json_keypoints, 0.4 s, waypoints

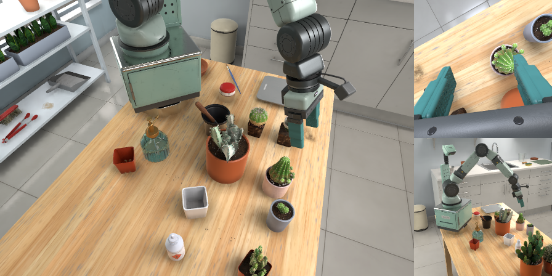R 499 230 218, 29 15 -95, 47 -88 0, 75. Camera 783 -153 664, -60 27 -75, 39 92 1
{"arm": {"points": [464.8, 211.8, 331.9, 476.5, 271.8, 218.1, 521.7, 187.8, 218.5]}}

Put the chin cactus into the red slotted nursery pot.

{"arm": {"points": [330.8, 246.5, 272.1, 326.8, 305.9, 157.5, 388.5, 233.2, 157.3]}}
